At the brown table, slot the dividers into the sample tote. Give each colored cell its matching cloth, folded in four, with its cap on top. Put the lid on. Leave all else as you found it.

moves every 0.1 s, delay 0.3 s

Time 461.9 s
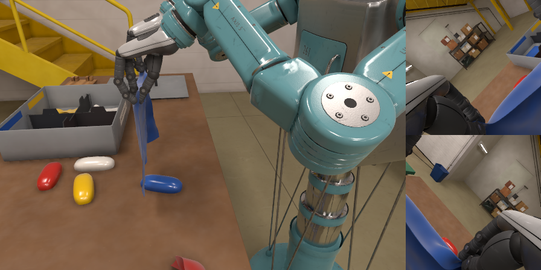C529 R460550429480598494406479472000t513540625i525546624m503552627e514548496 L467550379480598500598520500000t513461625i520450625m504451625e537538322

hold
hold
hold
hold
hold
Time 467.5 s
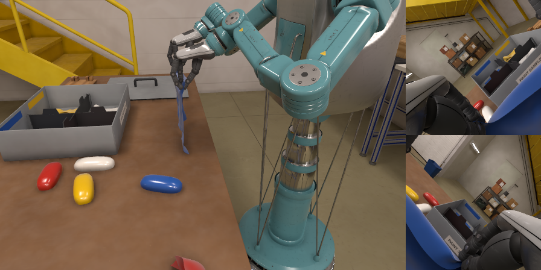C529 R476569501475597493407474473000t513540625i525546624m503552627e529561574 L483569449474597500597526500000t513461625i520450625m504451625e550550385

R482514497500500498500 L483514497500500497500
R482514497500500498500 L482513497500500498500
R482513497501500498500 L482513497500500498500
R482513498501500498500 L482514497500500498500
R482514497500500498500 L482514497500500498500
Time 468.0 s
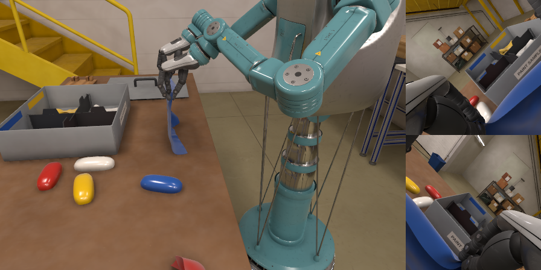C529 R467576499481598494406480473000t513540625i525546624m503552627e527560572 L474576448481598500598519500000t513461625i520450625m504451625e548550388

R482514497500500498500 L482514498500500498500
R482513498500500498500 L482513497500500498500
R482513498501500498500 L482514497501500498500
R482514498501501498500 L482514497500500498500e492497508
R483514497501500498500 L482513497500500498500
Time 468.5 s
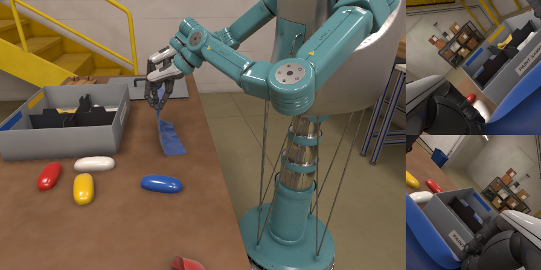C529 R457584498485599495405484473000t513540625i525546624m503552627e525559567 L465584447485599500599515500000t513461625i520451625m504451625e545551392

R483513497 L482513497500500498500
R484512497500500499500 L484512498
R486511498500500498500 L486510498500500499500
R488508498 L488509498
R490507499 L490508498500500499500
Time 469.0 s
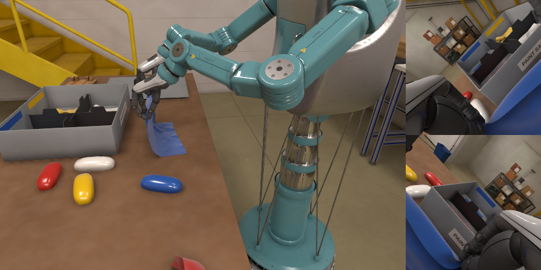C529 R448591497489599497405489472000t513540625i525546624m503552627e522558562 L455591445489599500599511500000t513461625i520451625m504451625e541550397

R493506499 L493506499
R495503499500500499500 L495503500
R497501499
L499501500
hold
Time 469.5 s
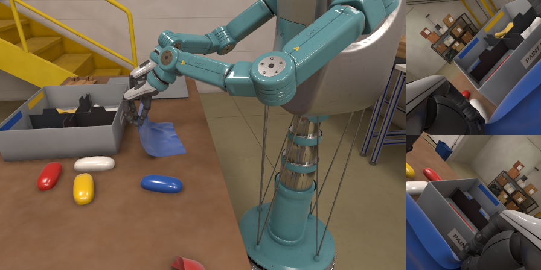C529 R442596496491600497404491472000t513540625i525546624m503552627e520556557 L449595444491600500600509500000t513460625i520451625m504451625e538549402

hold
hold
hold
R500502501 L501501500500499500500
R500503501 L502503500
R499505500500500501500 L504505501
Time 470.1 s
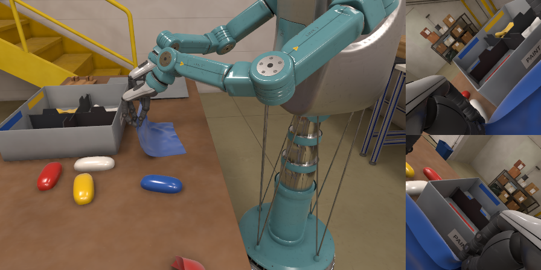C529 R442596496492600497404492472000t513540625i525546624m503552627e520556556 L449596444491600500600509500000t513460625i520451625m504451625e538549402

R498507499 L505506501500499501500
R498509500500500501500 L507507502
R499510500500499501500 L509507502500498502500
R500510500500499502500 L512508502500498502500
R502511500500499502500 L514508503500498503500
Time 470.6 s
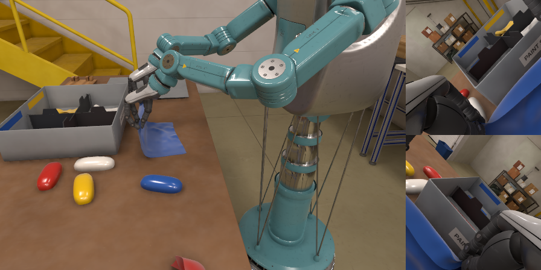C529 R441598496491600497404491472000t513540625i525546624m503552627e520556556 L450598445490599500599510501000t513460625i520451625m504451625e539551402

R505511501499499503500 L515508504500499503500
R507511502499499503500 L515508504499499503500
R510510503499499503500e508507511 L516508503499498503500
R511508503499499504500 L516508503500498504500
R512508503499499504500 L516507504500499504500e511507494
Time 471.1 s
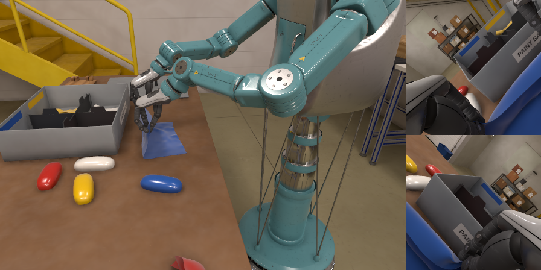C529 R442604496487599496405487471000t513540625i525546624m503552627e522559556 L457602446485599500599515504000t513460625i520451625m504451625e544555400

R512508503499498504500 L515507503500499503500
R512509502498498504500 L515508503500498503500
R512509503498499504500 L515509504500498503500
R512508503499499504500 L515509504499499503500
R512508503499499504500 L514509503499499504500
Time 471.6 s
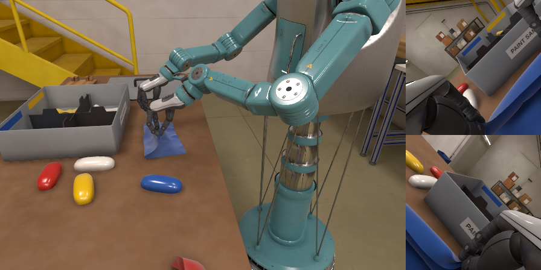C529 R448608497480598494407480468000t513540625i525546624m503552627e528563562 L465606448479598499598521507000t513460625i520451625m504451625e550560397

R512510503498499503500 L514511503500498504500
R511511503498499503500 L513512503500498503500
R510510502499498504500 L512512503499499503500
R510511502499499504500 L512512503499499504500
R510511503499499503500 L512513504499498504500
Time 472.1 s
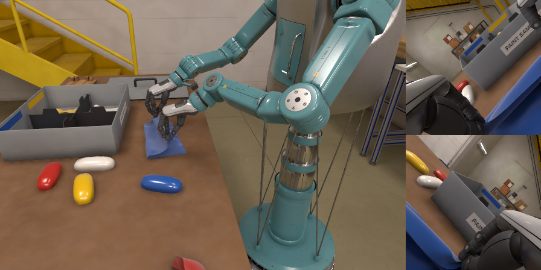C529 R454613499474596491409473468000t513540625i525546624m503552627e535568567 L472611449473596497596527510000t513460625i520451625m504451624e556565397

R510511503499499503500 L512513504500498503500
R509510502499499503500 L510512503500499503500
R508509501499499503500 L509511502500499503500
R506508501499499503500 L508509502499499503500
R505506502 L506507502499499502500e503502501
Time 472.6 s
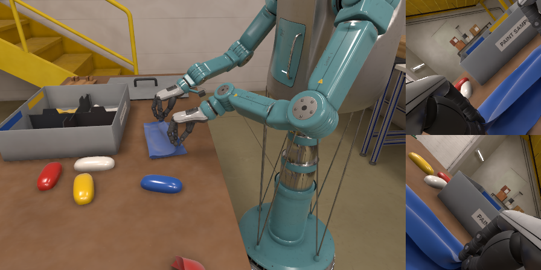C529 R459618500468594488412466466000t513540625i525546624m503552627e541572569 L478617451467594496594533512000t513460625i520451625m504451624e562570399

R504505501499500501500 L504505501
R502503501 L503504500500499501500
hold
hold
hold
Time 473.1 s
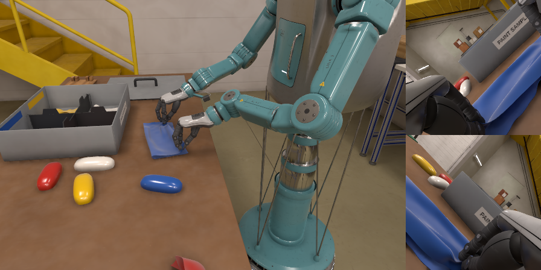C529 R461622500465593487414463466000t513540625i525546624m503552627e546574570 L481621452464593495592537513000t513460625i520451625m504451624e565572400

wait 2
Lt504479492
Rt504516494i496495498m501495497 Lt504484494i500508497m501501499
Rt503501498i497508501m501507498 Lt503500498i501494500m500490500
Rt502486500i497522502m501519501 Lt502514500i501482502m500484501
Rt503482500i499522502m501515499 Lt502518500i501480501m500480501
Rt502482500i499520498m500513499 Lt501517501i501482500
Rt501492500i499510499m500505499 Lt500508500i500491499
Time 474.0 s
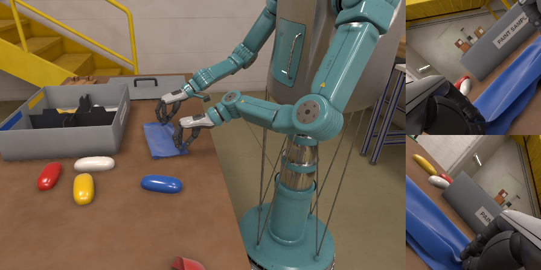C529 R461622500465593487414463466000t512540624i522550625m504556626e546575570 L482621452463593494592537513000t513461624i520448625m504446624e566572400

Ri499504499 Lt500502500i500497499
hold
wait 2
R502500500 L501500500
R503500500 L502500500
R504500501 L504500501
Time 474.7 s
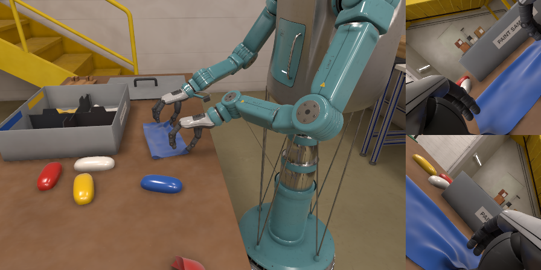C529 R461622500465593487414463466035t516522624i521572625m504571625e546575570 L482621452463593494592537513034t515478624i521429625m504429625e566572400

R505499501 L505499501
R507498501 L507498501
R508498501 L509497501
R506499501 L507498501
R503499501
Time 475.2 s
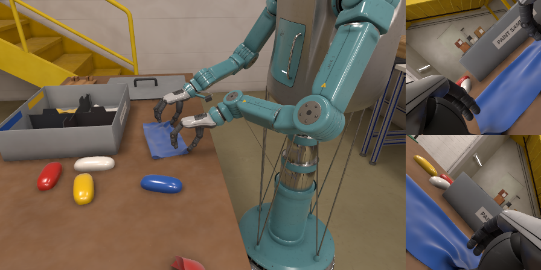C529 R463621501465593486414463466035t516522624i521572625m504571625e547575571 L483621452463593495592537513034t515478624i521429625m504429625e567572400

L500500500
hold
hold
R501494500501498499500t500497500i500503500m500504500 L501498500500500499500
R503489500501497498500t500491500i500508500m500509500e490490511 L502495499
R506482501502495496500e485486515 L502492499500501498500
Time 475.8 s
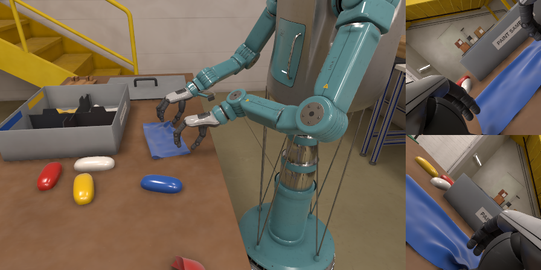C529 R466621501465593487414463466035t516522624i521572625m504571625e549575572 L486620452463593494592537513034t515478624i521429625m504429625e568573399

R507478501503493494500 L504491499501501497500
R507477500504490493500 L505488499501500496500
R505479498504488493500 L505486499501500496500
R502485496504487494500 L505485498501500496500
R499490495504486495500 L506485497501500495500
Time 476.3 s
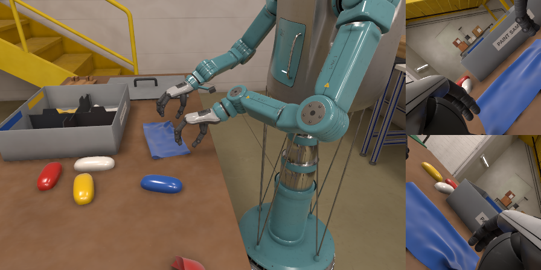C529 R468614501471595487415468459051t515514625i521579625m504580625e544570578 L487618452466594495593534513034t515478624i521429625m504429625e568572397

R497494495504485496500 L506485496500500495500
R496494494504485496500 L505486494500500496500
R496494494504485497500 L504488492500500496500
R497494494504485497500 L504489490501500496500e498491488
R497495494504486496500 L504489489501500496500
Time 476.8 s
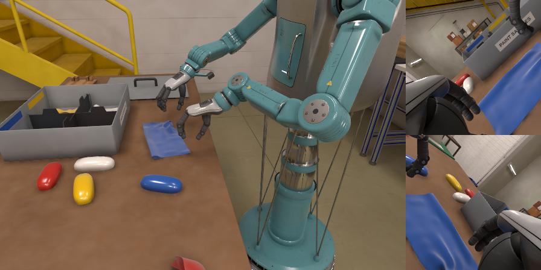C529 R469607499483598489425480437052t515513625i521580625m504580625e533560582 L490610451473596496595527513034t515478624i521429625m504429625e567569394

R497495494504486496500 L505489489500500497500
R496494494504485497500 L505489488500500497500
R496494495504485497500 L504489488501500497500
R497494494504486496500 L503489487501500496500
R497495493503486496500 L504490487500500496500
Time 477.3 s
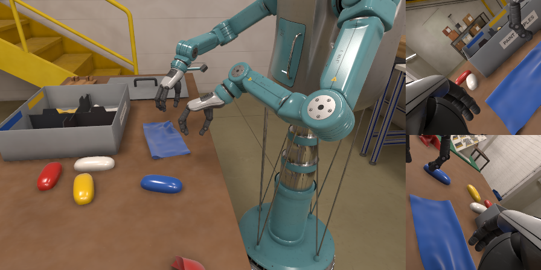C529 R468605496492599493443490419052t515513625i521580625m504580625e524551580 L493604446480598497597520513034t515478624i521429625m504429625e567565388

R497495493503485497500 L504489488500500497500
R497496493503485498500 L504490488500500497500
R497497491502485499500 L504490488501500496500
R497499490501485500500 L504490487501500496500
R497501489500484500500 L504489488500500497500
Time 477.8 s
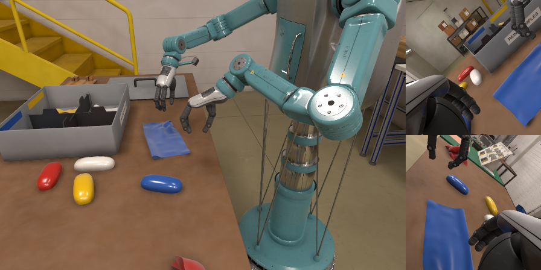C529 R466602493499600498466498406052t515513625i521580625m504580625e517545573 L495598439486599498598514513034t515478624i521429625m504429625e568561383

R496502489500484500500 L504489488500500497500
R496501489501485500500 L504489488501500496500
R497501489501485500500 L504489487501500496500
R497501489500485500500 L504490487500500496500
R497501490500485500500 L504490488500500497500e501487490
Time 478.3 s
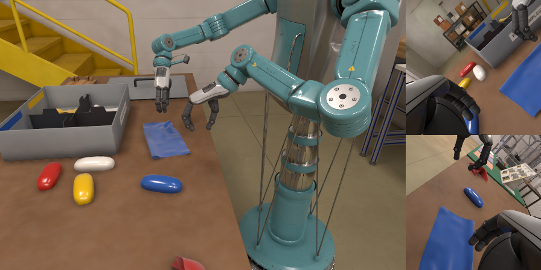C529 R465601488500600500494500400052t515513625i521580625m504580625e513544562 L498593433492600499599508513034t515478624i521429625m504429625e569556377

R497501491500486500500 L504491489500500497500
R498500492500489501500 L503492491501500497500
R499501494501492501500 L502494493
R498500496501494500500 L501496496500500499500
L501498498
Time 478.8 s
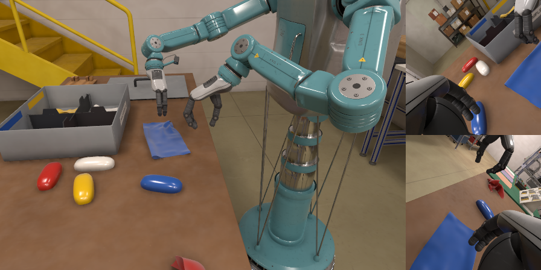C529 R463602483500600500521500402052t515513625i521580625m504580625e511541547 L500588427498600499599502513034t515478624i521429625m504429625e570550372

R500500499500499500500
L500500500
hold
hold
hold
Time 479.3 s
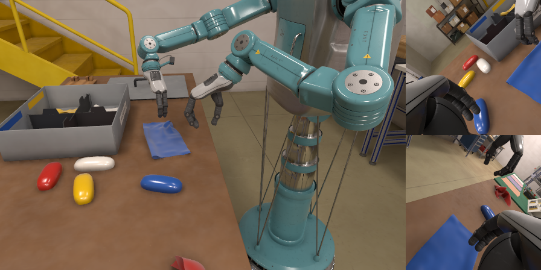C529 R462602481500600500530501405052t515513625i521580625m504580625e510538539 L501586424500600500599500513034t515478624i521429625m504429625e570548371

R502500502 B502499503
R504500505500501500500 B504499506
R505501507500502500500 B506498508
R508501508500503500500 B508497510
R510500509500503500500 B509496513
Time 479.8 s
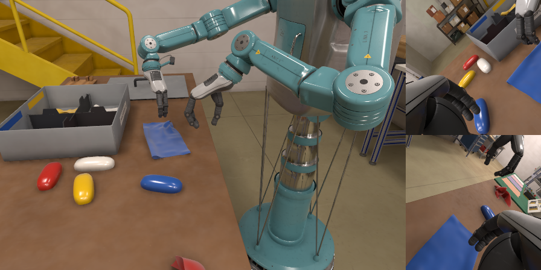C529 R463602481499600501530501405052t515513625i521580625m504580625e510539540 L501586424500600500599500514034t515478624i521429625m504429625e571548371

R511500512500503500500e501504528 B511495515
R512500513500503500500 B512495517
R512500514500503499500 B513494518
R514501514500504499500 B514494519
R515500515499504500500 B514494520
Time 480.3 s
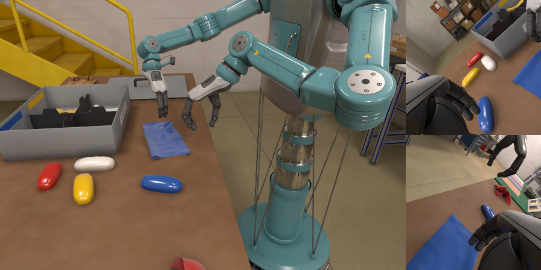C529 R463602481499600501530501404052t515513625i521580625m504580625e504542550 L499586421500600500598500519034t515478624i521429625m504429625e571548371

R515500515499504500500 B514494521
R515500515500504499500 B514494520
R514500514500504499500 B514494520
R513501514500504500500 B514495519
R512500513500503500500 B513495517
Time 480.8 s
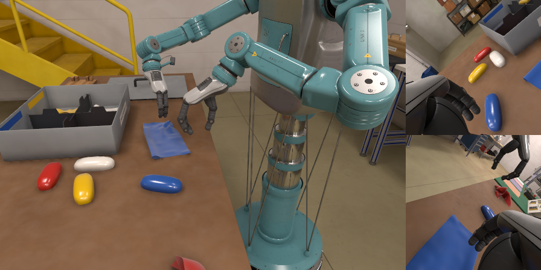C529 R463602481499600500530501405052t515513625i521580625m504580625e494545560 L496586416500600500597500526034t515478624i521429625m504429625e572548371

R511500512500503500500 B511495515
R510500510500503499500 B509496514
R508500509 B508497512
R507500506500501500500 B507497509
R505500504500501500500 B505498506
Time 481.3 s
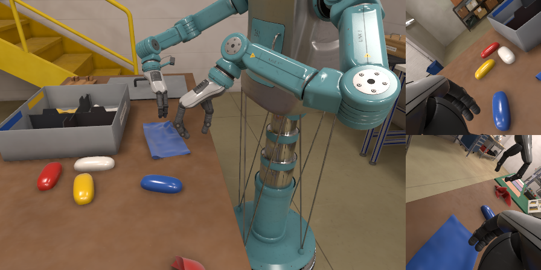C529 R463602481499600500530501405052t515513625i521580625m504580625e484546566 L494586411500600500595500532034t515478624i521429625m504429625e573548371

R503500503500501500500 B502499504
hold
hold
hold
hold
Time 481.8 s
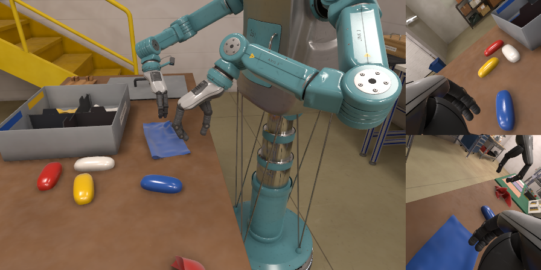C529 R463602480499600500530501405052t515513625i521580625m504580625e480546567 L494586409500600500594500535034t515478624i521429625m504429625e574548372

R500502500
R501504499
R501507498
R500509497
R500512497
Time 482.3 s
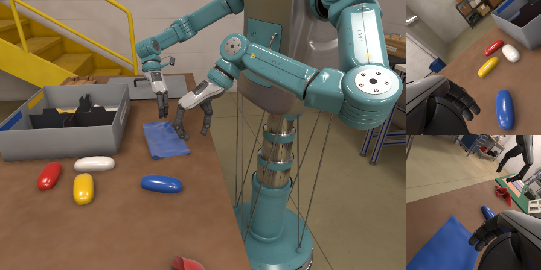C529 R463603480499600501530501405052t515513625i521580625m504580625e480546567 L494586409500600500594500535034t515478624i521429625m504429625e574548372

R500514497
R501517497499499499500
R501519496
R501519496
R501519497
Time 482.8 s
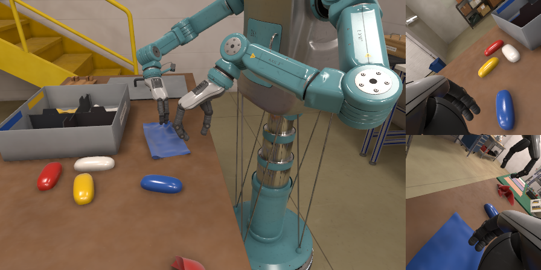C529 R463609479500600500531501405052t515513625i521580625m504580625e481548565 L494586409500600500594500535034t515478624i521429625m504429625e574548372

R500518499
R500516499
R500513500
R500510500
R500508500
